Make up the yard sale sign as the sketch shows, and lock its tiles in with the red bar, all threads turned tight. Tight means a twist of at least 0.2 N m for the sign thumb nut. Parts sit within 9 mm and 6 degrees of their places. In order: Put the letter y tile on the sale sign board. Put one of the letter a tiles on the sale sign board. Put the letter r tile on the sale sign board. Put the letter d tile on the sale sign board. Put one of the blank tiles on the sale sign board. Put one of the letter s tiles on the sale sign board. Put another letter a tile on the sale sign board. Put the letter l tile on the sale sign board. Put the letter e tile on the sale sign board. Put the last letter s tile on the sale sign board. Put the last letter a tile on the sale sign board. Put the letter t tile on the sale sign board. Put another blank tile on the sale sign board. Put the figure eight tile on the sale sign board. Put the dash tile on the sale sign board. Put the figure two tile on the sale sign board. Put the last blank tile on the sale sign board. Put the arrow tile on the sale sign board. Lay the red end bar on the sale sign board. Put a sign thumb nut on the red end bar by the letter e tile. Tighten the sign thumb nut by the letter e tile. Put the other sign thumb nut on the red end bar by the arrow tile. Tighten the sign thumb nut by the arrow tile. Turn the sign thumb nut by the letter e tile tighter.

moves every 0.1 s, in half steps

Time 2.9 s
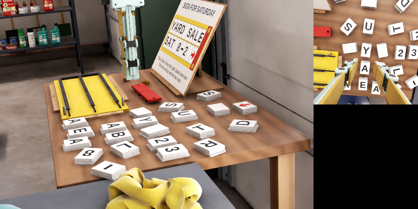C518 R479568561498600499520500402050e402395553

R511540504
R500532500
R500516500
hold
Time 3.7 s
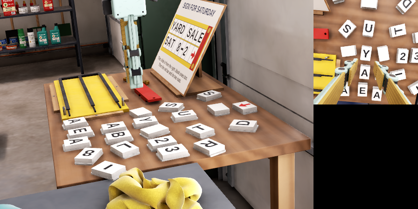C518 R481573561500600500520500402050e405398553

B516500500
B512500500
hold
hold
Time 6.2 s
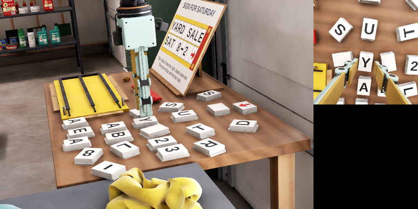C518 R485593562500600500520500402050e409418554

R501522502
R500526500
R499528498
R500524500
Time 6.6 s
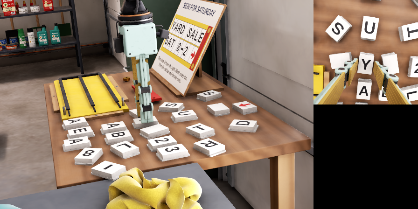C518 R485598562500600500520500402050e412422555

R500516500
R500510500
hold
R500502500
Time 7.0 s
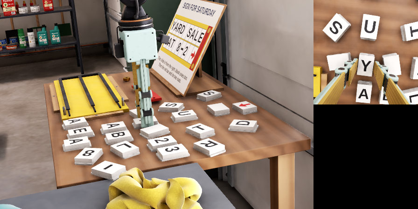C518 R485601562500600500520500402050e413423555

hold
hold
R500500500500500500484
hold
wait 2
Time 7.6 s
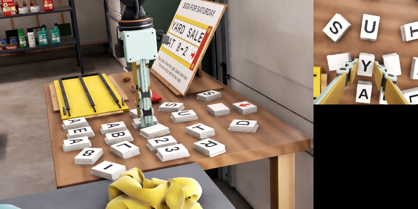C518 R485601562500600500520500402044e413423555

hold
hold
R500498500
R500484500
R497466503
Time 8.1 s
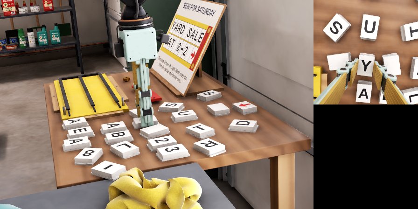C518 R485600562500600500520500402044e412422555

R485452513
R470452526500498500500
R450460543
R437468556500496503500
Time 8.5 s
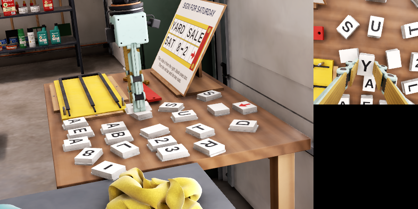C518 R479590568501600500521500402044e404413558

R431484561
R430494560501496504500
R435500556501496504500
R444504548
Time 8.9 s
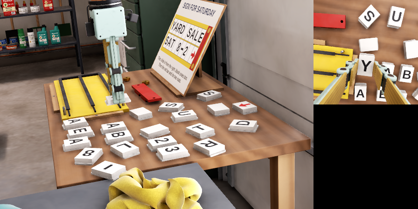C518 R464588581501600499524499403044e397407566

R460518537
R474534522503498503500
R488540510
R497534503
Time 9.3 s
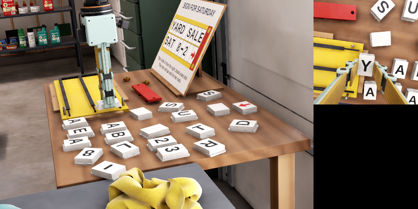C518 R458594586500600499525500403044e398409571

R500520500
hold
hold
hold
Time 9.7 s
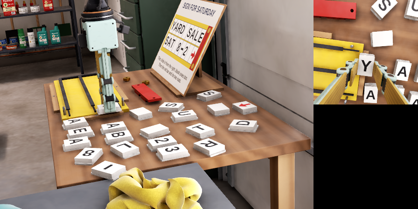C518 R458596587500600500525500403044e399411571

hold
R500506500
R500510503
R497510515
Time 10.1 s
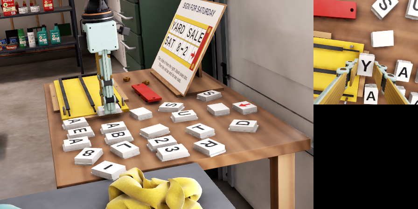C518 R458598587500600500525500403044e400411571

R492504531
R486502546499500498500
R483504557
R482504562
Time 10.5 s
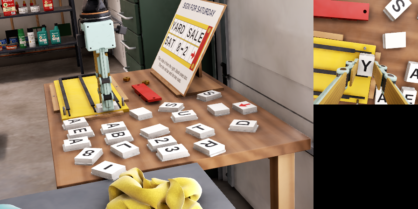C518 R455598597500600499525499403044e398412578

R485504563
R486504557
R488504547
R492504528
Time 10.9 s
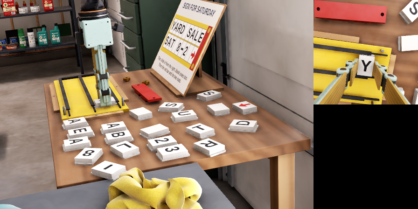C518 R452598609500600499525499403044e396412586

hold
hold
hold
R499504498500500500510
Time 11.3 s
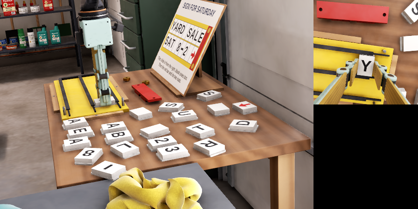C518 R452598609500600500525500403044e396412586

R499504498500500500508
hold
hold
R502500499
hold
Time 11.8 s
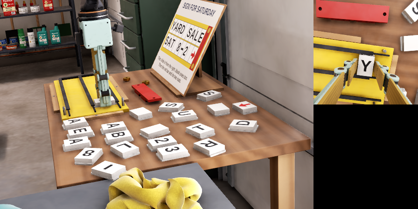C518 R452598609500600500525500403052e396413586

R500490500
R500474500
R495460488
R487456469500498500500
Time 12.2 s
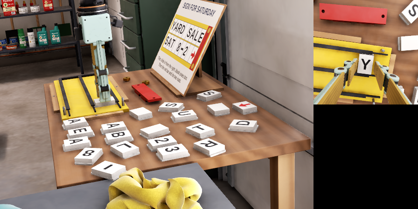C518 R452594608500600500525499403052e393409585

R475466445
R464484423501496502500
R458498410500494503500
R456500406498494501500
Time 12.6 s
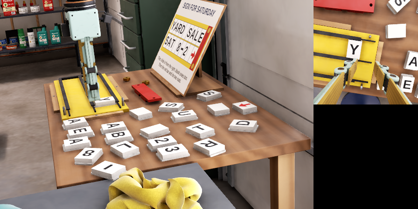C518 R445589593501600501528501404052e389402574

R458500410498494501500
R460500416497494503500
R469508432497496503500
R478526456497498503500
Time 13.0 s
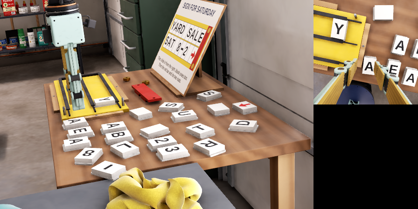C518 R436589576501600501532501405052e387398564

R489536475
R495532491
R499518498497498500500
hold
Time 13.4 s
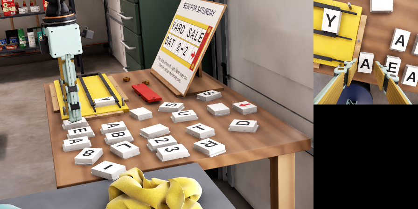C518 R435596572500600500533500405052e392401563

hold
hold
R501514502
R501526502
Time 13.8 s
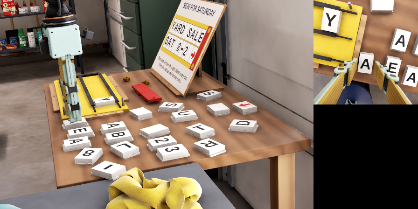C518 R435597572500600500533500406052e392402563

R503522500
hold
R500498500
hold
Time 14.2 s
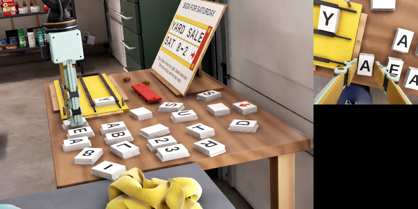C518 R435600572500600500533500406052e394404564

R500500500500500500482
hold
hold
hold
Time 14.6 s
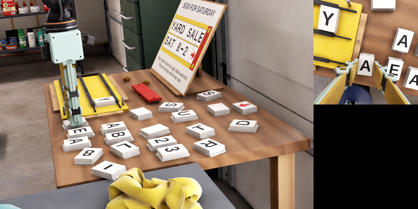C518 R435600572500600500533500406044e394404564

hold
hold
R500498500
R500482500
R501466502
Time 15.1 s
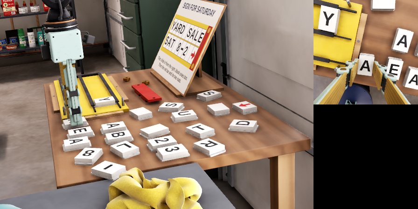C518 R435598572500600500533500406044e393403564

R516454510500502500500
R535454523498504501500
R558458537500506503500
R576468546500508500500
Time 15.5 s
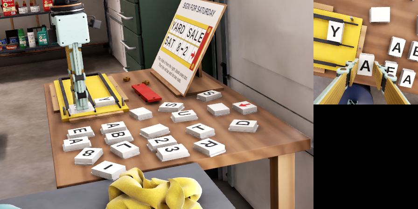C518 R442588577500600499530500405044e389399565

R576486546500508500500
R568500542502506499500
R550520531502504496500
R532534520502504496500
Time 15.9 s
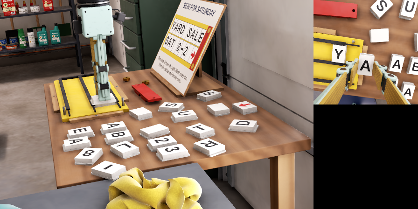C518 R456588585498600499526499403044e394405569

R515540508
R504536502
R499522498
hold
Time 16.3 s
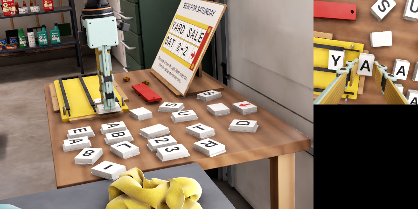C518 R458595587500600499525500403044e398410571

hold
hold
R501506502
R501510504
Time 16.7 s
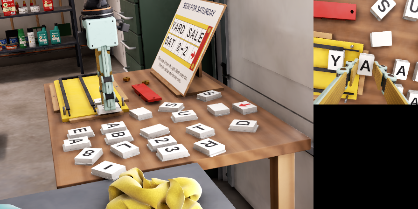C518 R458595587500600500525500403044e399410571

R497508515
R494502526
R492502533
R492504531
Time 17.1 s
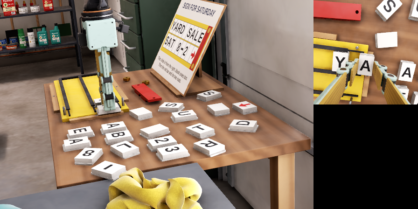C518 R457596591500600499524499403044e398411574

R494502518
hold
hold
R500502500
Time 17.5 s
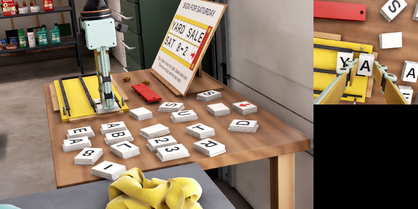C518 R456597594500600500525500403044e398411576

R500502500500500500510
R500502500500500500507
hold
hold
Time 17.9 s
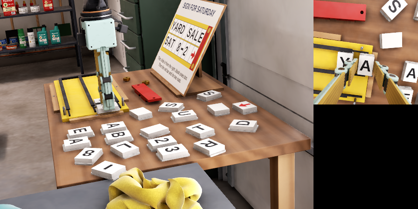C518 R456597594500600500525500403051e398411576

hold
R500504500
R501508502
R498506507
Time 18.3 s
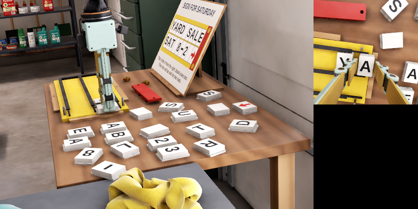C518 R456598594500600500525500403051e399412576

R495500515
R492498525
R492500531
R492502531
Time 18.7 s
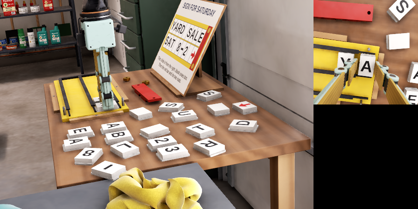C518 R455598599500600500525500403051e398412579

R494500526
R496500520
R498500513
hold
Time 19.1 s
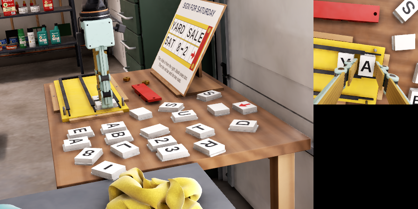C518 R454598603500600499525499403051e397412582

hold
hold
hold
R500498500
R500482500
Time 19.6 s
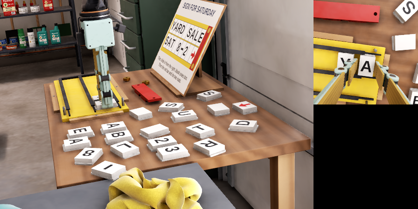C518 R454598603500600500525500403051e397412582

R502466496
R514458480500508500500
R533462459500518500500
R554478431501528502500
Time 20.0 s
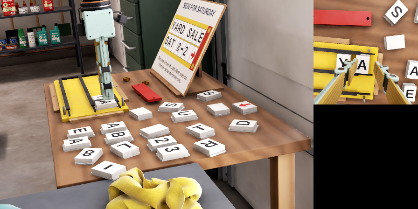C518 R457590599501600500518500402051e394408578

R568494410500534503500
R576502401498538501500
R574502402499538498500
R576500401497538497500
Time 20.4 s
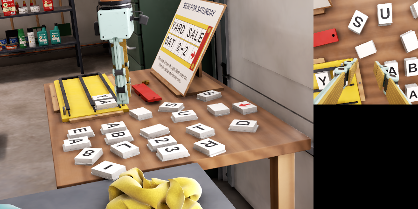C518 R472589579499600501491500400051e402412564

R578502400497540497500
R576502401499540498500
R576500401497538497500
R576502401497538497500
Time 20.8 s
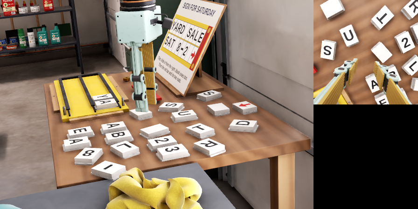C518 R489589557498600501462500407051e409418550

R574502402497538497500
R574502402497538497500
R574500402497538497500
R576502401496538495500
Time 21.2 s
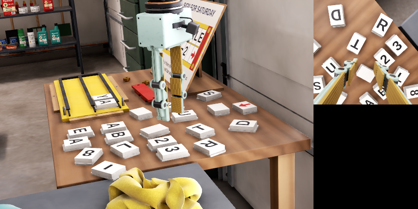C518 R505589536498600501437500422051e417427537

R576502401496538495500
R569502412497536497500
R562504421497532497500
R546520443497522497500
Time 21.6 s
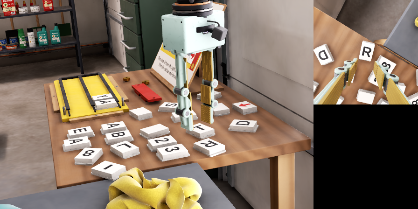C518 R519589516498600501419499442051e423439525

R530534464496514495500
R514536483496506495500
R503524497
R500512503
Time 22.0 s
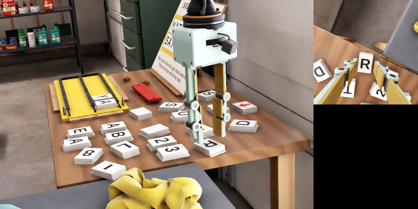C518 R523595510499600501415499447051e427445522

hold
hold
hold
R501514502
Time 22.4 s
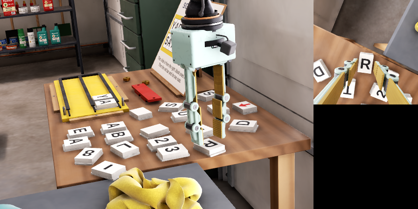C518 R523596511500600500415500447051e426445523

R501524502
R498528501
R498518501
R500510500
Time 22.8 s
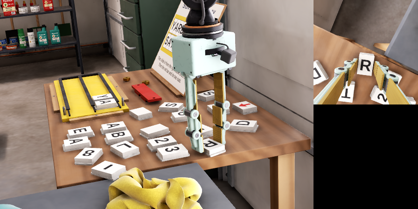C518 R523600511500600500415500447051e428448523

hold
hold
hold
R500500500500500500483
hold
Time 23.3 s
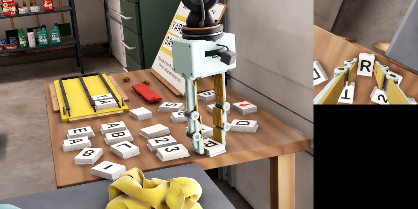C518 R523601511500600500415500447051e428448523

hold
hold
hold
hold
R500496500
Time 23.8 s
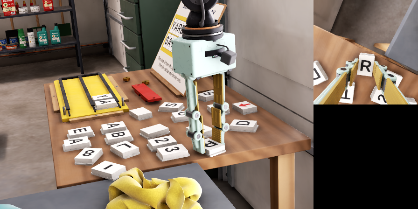C518 R523601511500600500415500447044e428448523

R500482500
R497466503
R483454520500492500500
R466452540501480502500
